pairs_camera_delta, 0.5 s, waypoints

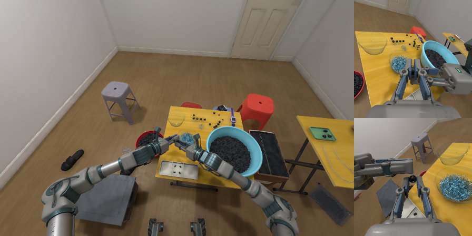R 10 145 755, -70 -26 66, 71 -26 65, 17. L -5 107 738, 70 -27 66, 71 26 -65, 5. Base. Head 0 52. Camera 868, 0 -62 -79

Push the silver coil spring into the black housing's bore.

R: position x=+0 y=+0 z=+0 grip=-17 | L: position x=+0 y=+5 z=+3 grip=-5
